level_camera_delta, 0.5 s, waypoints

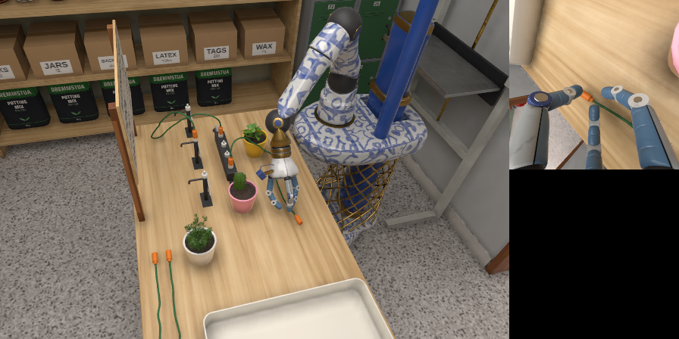R 139 901 742, 15 82 -54, -19 57 80, 31, tips 0 -28 146, 18 11 147, -18 10 146. Base. Camera 953, 3 71 70, 100 -5 0

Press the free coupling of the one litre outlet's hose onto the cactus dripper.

R519496517481480495501i500500500m500500500 B500500500
